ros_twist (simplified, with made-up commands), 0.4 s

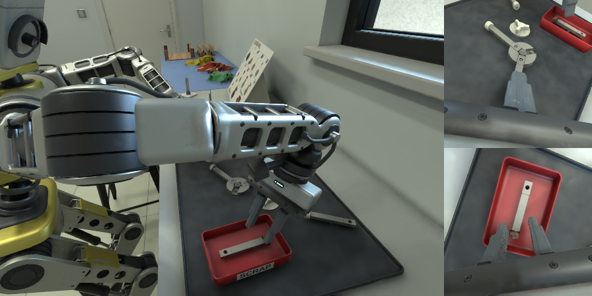R 374 -489 60, -40 4 -91, -23 96 14, 32. L 423 -242 53, 18 -82 -55, -98 -21 0, 0. Base. Camera 179 -692 414, 43 73 -53, 85 -53 -4

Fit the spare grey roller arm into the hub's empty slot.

right_twist: {linear: {x: 0.121, y: -0.032, z: -0.002}, angular: {x: 0.11, y: -0.47, z: 1.41}}
right_gripper: {position: 0.032}
left_twist: {linear: {x: 0.000, y: 0.000, z: 0.000}, angular: {x: 0.00, y: 0.00, z: 0.00}}
left_gripper: {position: 0.000}
cmd_vel: {linear: {x: 0.000, y: 0.000}, angular: {z: 0.000}}
